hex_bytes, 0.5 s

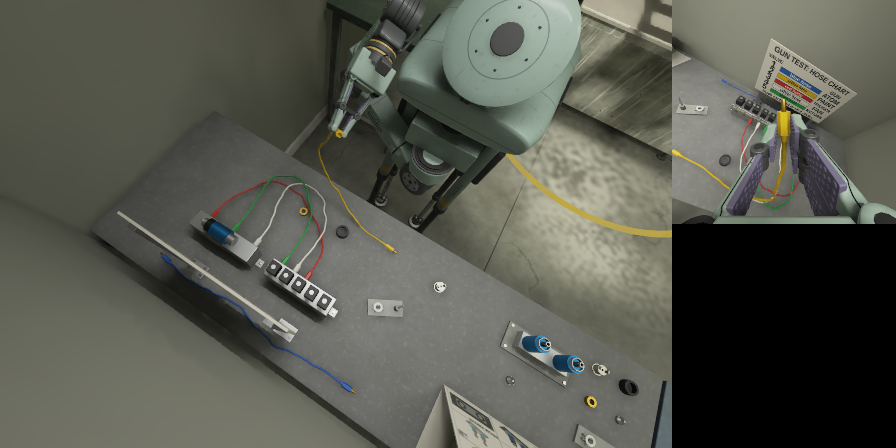R 45 527 432, -46 53 -71, -87 -42 25, 14. Base. Camera 968, 6 93 36, 100 -7 0

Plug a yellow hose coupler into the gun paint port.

2BA98CB3E79048196EFFF800800800
